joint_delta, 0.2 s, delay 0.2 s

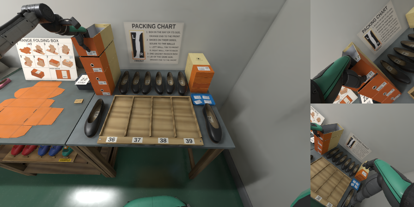R joints 134 30 -73 73 -93 108 -137, 479 -132 613, 0 0 -100, 100 0 0, 96, tips 15 -12 123, 21 106 124, 4 106 125, -13 107 122, -28 104 102. L joints 93 32 -69 43 79 -51 -10, 761 282 311, 26 -3 -97, -93 28 -25, 0, tips 16 -40 123, 20 -53 126, 4 -52 124, -12 -49 122, -28 -50 110. Torso joints 284. Base. Head -5 41. Camera 121 -7 541, 70 -6 -71, -8 -100 1

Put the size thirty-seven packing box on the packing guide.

R500500500501500500500500 L512556486669442460642500t502483493i499513495m500502499r501503498l500499500
